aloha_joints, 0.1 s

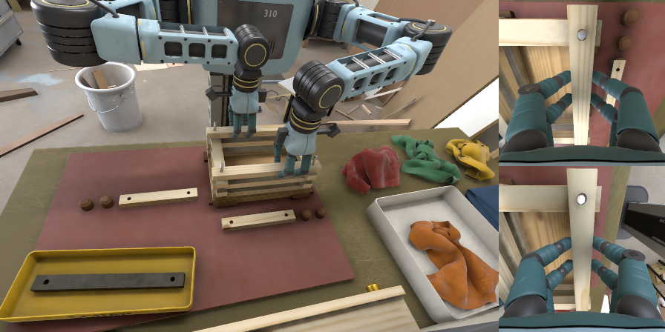R joints 97 31 -94 129 -85 86 96, 310 -50 123, 0 0 -100, -100 -3 0, 20, tips 18 -18 131, 19 19 131, -19 18 131, -19 -18 131. L joints 99 25 -98 99 -83 84 74, 449 46 122, 0 -1 -100, 100 2 0, 20, tips 19 18 131, 19 -19 131, -19 -19 131, -19 18 131. Torso joints 663. Base. Camera 790 -162 551, -62 20 -76, 17 98 12
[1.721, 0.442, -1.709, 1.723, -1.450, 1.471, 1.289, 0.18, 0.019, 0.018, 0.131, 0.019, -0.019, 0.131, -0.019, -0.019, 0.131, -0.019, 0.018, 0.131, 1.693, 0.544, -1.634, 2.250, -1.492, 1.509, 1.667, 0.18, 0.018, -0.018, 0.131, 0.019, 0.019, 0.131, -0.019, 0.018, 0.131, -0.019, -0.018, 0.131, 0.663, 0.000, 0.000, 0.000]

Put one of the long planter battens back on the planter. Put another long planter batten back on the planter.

[1.721, 0.442, -1.709, 1.723, -1.451, 1.471, 1.289, 0.18, 0.019, 0.019, 0.131, 0.019, -0.020, 0.131, -0.019, -0.019, 0.131, -0.019, 0.019, 0.130, 1.692, 0.544, -1.634, 2.250, -1.493, 1.508, 1.668, 0.17, 0.018, -0.019, 0.131, 0.019, 0.020, 0.131, -0.019, 0.019, 0.131, -0.019, -0.020, 0.131, 0.663, 0.000, 0.000, 0.000]
